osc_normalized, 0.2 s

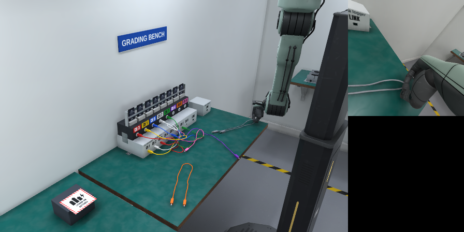R 371 -463 10, 10 10 -99, 63 -77 -1, 0, tips 23 45 128, 26 58 129, 8 54 75, -14 51 67. Base. Camera -300 1133 860, 58 -68 -45, -75 -66 2

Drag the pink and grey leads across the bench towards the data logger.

[-0.013, -0.035, -0.056, -0.002, -0.002, -0.033, 1.00, 0.000, 0.000, 0.000, 0.000, 0.000, 0.000, 0.000, 0.000, 0.000, 0.000, 0.000, 0.000, 0.000, 0.000, 0.000]
